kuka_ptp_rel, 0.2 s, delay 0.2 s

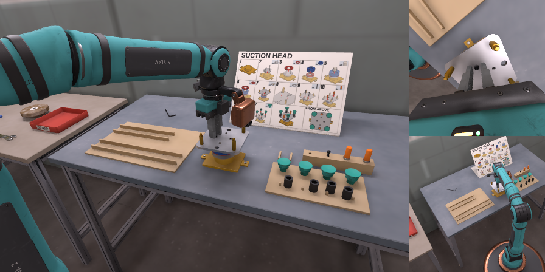R joints 6 -3 107 0 77 91, 614 -63 926, -1 0 -100, 99 -12 -1, 19. Camera 60 -453 1315, 68 53 -51, 58 -81 -8

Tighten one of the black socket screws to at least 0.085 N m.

PTP_REL {A1 -0.10, A2 -0.06, A3 0.08, A4 -0.16, A5 -0.17, A6 -23.80}
